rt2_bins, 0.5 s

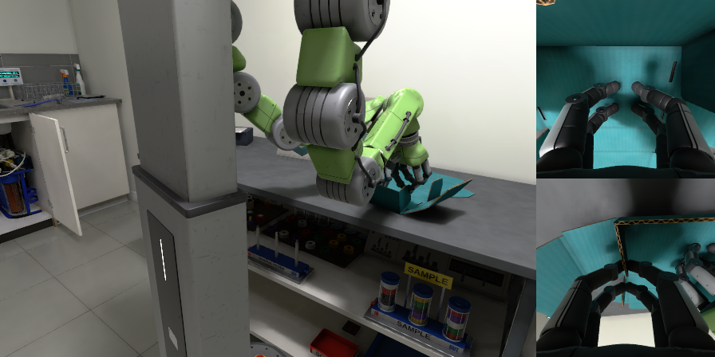R 517 -113 76, 39 -1 -92, 2 100 0, 0, tips 18 -5 146, 18 8 146, -18 5 145, -18 -5 145. L 534 32 18, 1 0 -100, 3 100 0, 15, tips 18 15 146, 18 -15 146, -18 -17 147, -18 16 147. Base. Camera -358 -582 421, 57 75 -34, 80 -61 0

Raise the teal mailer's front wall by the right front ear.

0 138 128 120 128 138 128 255 128 124 130 128 133 132 128 132 131 128 123 131 128 128 128 128 128 128 176 129 127 127 128 127 129 128 129 128 128 127 128 128 128 128
